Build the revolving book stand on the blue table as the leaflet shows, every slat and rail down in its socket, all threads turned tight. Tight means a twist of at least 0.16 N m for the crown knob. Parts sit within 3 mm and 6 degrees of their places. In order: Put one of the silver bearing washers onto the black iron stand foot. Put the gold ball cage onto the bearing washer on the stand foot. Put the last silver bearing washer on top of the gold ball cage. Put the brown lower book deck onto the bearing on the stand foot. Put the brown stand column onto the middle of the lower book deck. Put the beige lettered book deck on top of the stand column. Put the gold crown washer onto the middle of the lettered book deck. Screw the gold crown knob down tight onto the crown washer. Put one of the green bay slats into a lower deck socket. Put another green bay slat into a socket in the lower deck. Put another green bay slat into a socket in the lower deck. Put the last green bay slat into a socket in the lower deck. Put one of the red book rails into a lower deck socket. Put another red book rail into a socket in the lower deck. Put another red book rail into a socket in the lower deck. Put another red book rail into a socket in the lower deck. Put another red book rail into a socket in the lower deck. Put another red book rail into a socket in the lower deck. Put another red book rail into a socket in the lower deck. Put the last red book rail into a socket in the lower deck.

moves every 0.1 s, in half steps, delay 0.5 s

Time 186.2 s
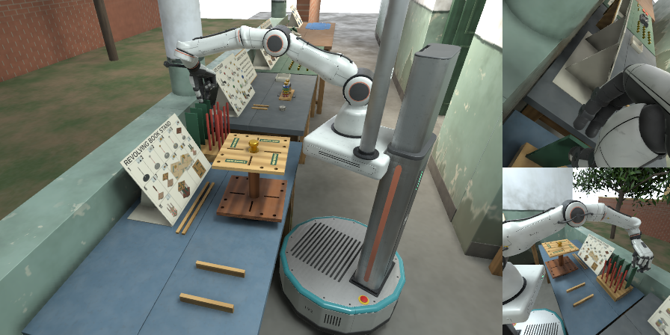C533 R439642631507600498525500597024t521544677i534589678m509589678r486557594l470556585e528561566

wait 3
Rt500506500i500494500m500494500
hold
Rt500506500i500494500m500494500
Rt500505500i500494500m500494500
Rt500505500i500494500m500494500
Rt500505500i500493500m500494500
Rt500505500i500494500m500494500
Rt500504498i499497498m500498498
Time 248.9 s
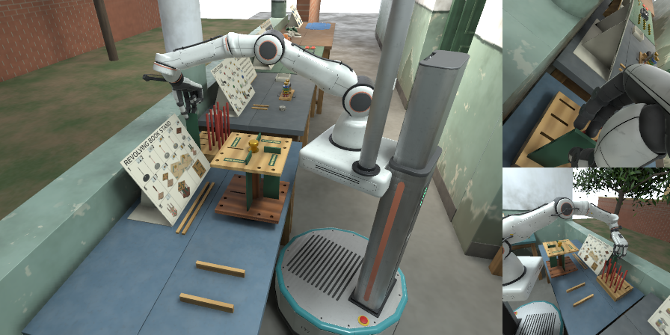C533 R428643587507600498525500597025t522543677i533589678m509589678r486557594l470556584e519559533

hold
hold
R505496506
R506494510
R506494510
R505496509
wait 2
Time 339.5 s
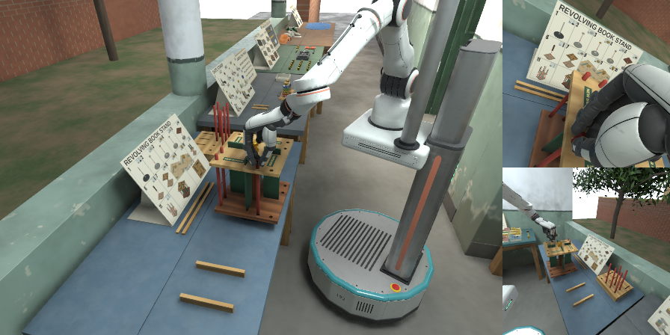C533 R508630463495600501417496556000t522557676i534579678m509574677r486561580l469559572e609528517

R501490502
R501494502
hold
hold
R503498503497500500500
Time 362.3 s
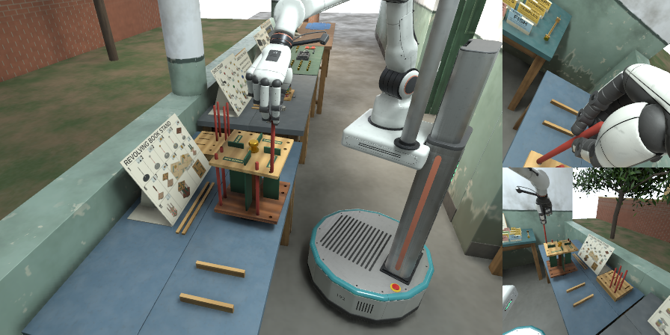C533 R519595461496600497459496409000t522557676i534579678m509575677r485561579l469559572e620514543

R507584505
hold
hold
hold
hold
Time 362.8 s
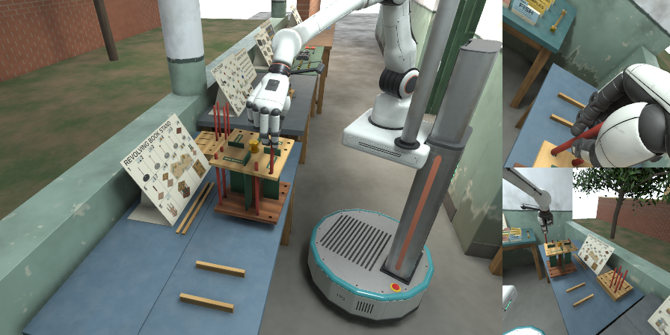C533 R519612461496600495460494408000t522555677i534578678m509572675r485561579l469559572e616516540

hold
R504530502
R503528503
R501526504
R501526507
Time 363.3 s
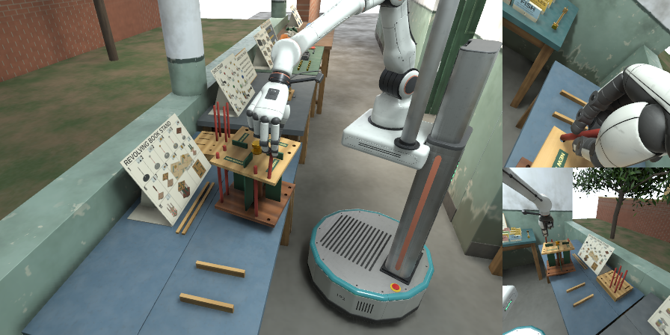C533 R519619461496600495461494408000t522558676i534581679m509574676r485561579l469559572e614517540

R499524508
R498524507
R498522507
R500522506
R500520506
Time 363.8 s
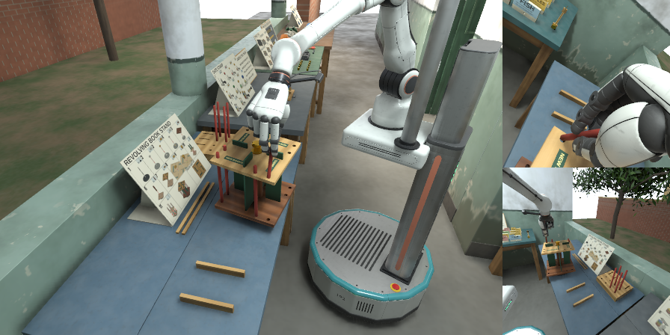C533 R518619462495600495460493408000t521558676i534581679m509573676r485561579l469559572e614517540

R500518503
R498516504
R500512506
R501508504
R501502504
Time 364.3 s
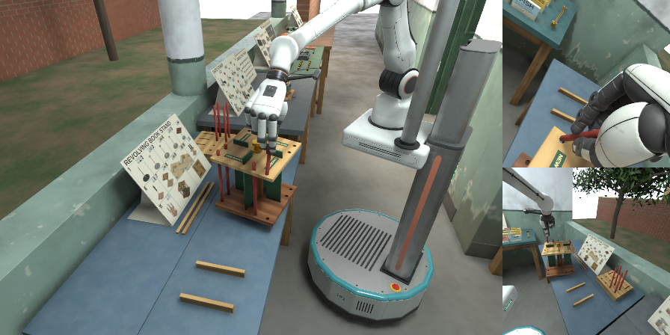C533 R517618464496600496460494408000t521558676i534580679m509573676r485561579l469559572e614517541

R503498503
R503494503
R501492502
R500488503t500506498
Rt500505498m500499500
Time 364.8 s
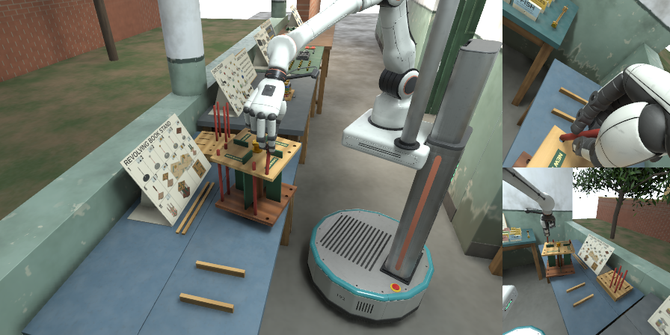C533 R517617465497600496461495408000t522558676i535581679m509573676r485561579l469559572e614517541

Rl501500501
hold
Rr500500501
hold
R503490503
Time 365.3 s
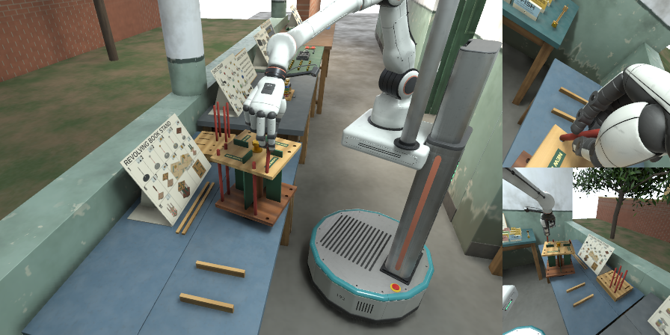C533 R516616465497600496461496408000t522558676i535581679m509574676r485561579l469559572e614517541

R504482505
R504476507
R505472509
R504464507
R502456512
R486448536503506500500
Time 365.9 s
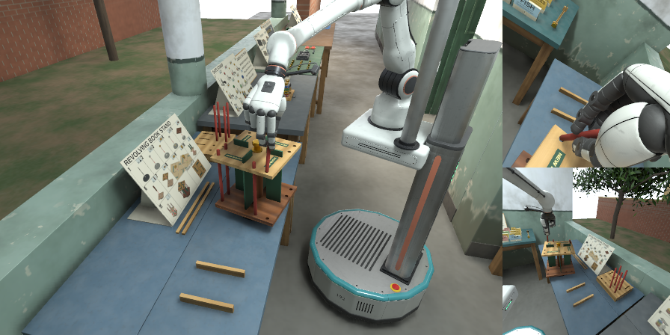C533 R517614465497600497461496408000t522558676i534581679m509573676r485561580l469559573e614517541

R470448564504512499500
R457462594504516499500t500506498r500500499
R447480613507520499500t501507498
R440502621509522498500t501508497i498493497m500498499
R438518618510522497500
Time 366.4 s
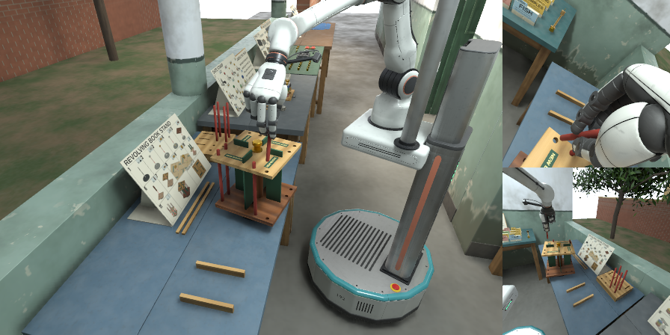C533 R517605468497600497460496408000t522558676i534581679m509573676r485561580l469559573e618515543

R438530618510524497500t500508498i498493498r500501499l500500499
R439534617510524497500
R442542614510522497500
R441548613510520497500
R445556609509518495500
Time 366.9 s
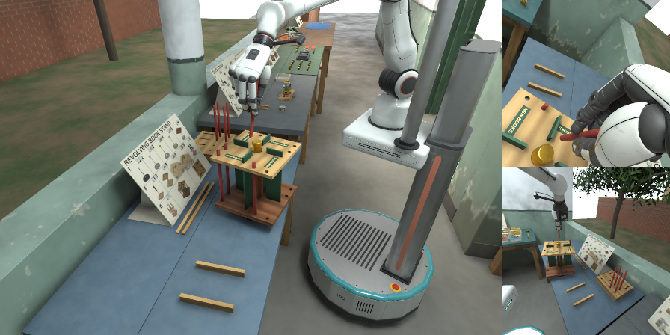C533 R503599496498600502445501417000t522558676i534580679m509573676r486561580l469559573e617515549

R448562609507518496500
R451568607507516496500
R453572605505514496500
R456578603505512496500
R459584603505512496500
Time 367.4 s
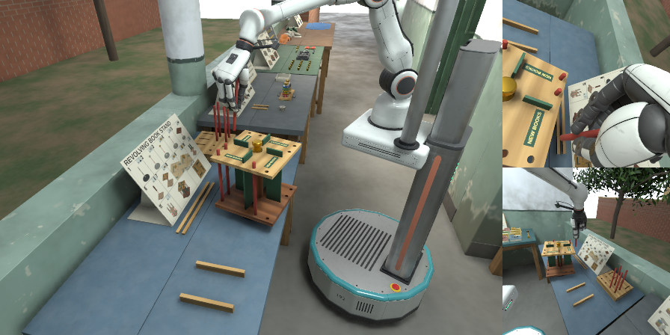C533 R486610528505599509429510430000t522558676i534580679m508573676r486561579l468559572e606519554

R459586597505512496500
R462586595504512499500
R464586588504510499500
R469586578503508497500
R478578555502506499500
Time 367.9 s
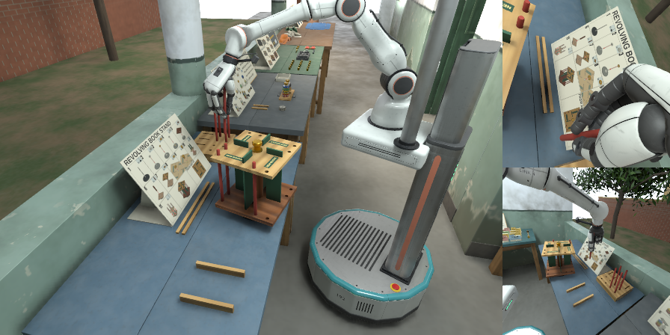C533 R473630557512598512421517441000t522558676i534580679m508573676r486561579l468559572e589531562

R487566534501504502500
R494548515503502503500
R500530503
R502512499
Rt500506498i498494498m500499500
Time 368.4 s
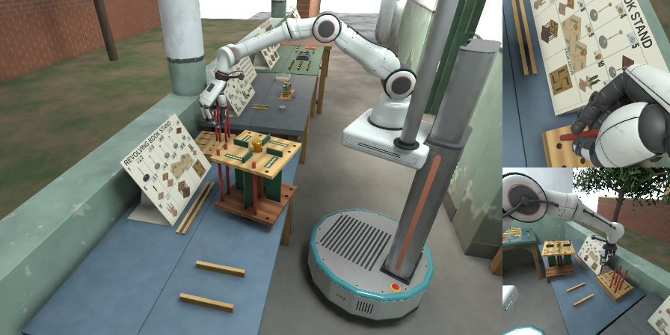C533 R464653580519597512417523449000t522558676i534580679m508573676r486561579l468559572e574550572

Rt500505498i499495498
Rl501500501
hold
Rr500500501
R504498499
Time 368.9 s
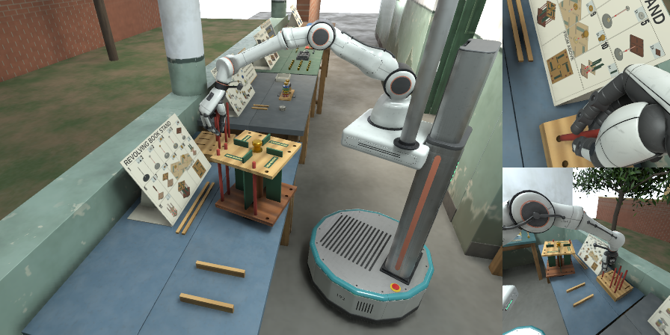C533 R462663583519597513416523451000t522558676i534580679m508573676r486561579l468559572e571557575

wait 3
R506498498
R507502496503500500500
R508504494
R505504496503500500500
R503504500
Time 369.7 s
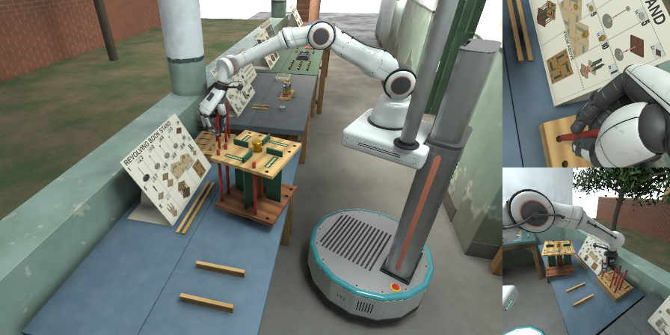C533 R462663583518597513416522451000t522558676i535580679m508573677r486561580l469559573e571557575

R501506502
R498506501
R500504500
R503506500
R503508500
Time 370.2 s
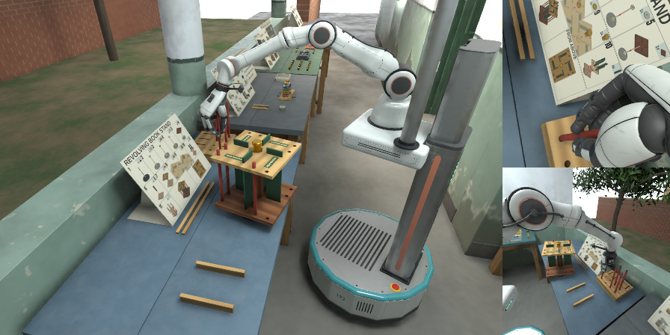C533 R463664583518597515416523451000t522558676i535580679m508573677r486561580l469559573e571556574

R503510500
R503508500
R503508500
R503510500
R503510500
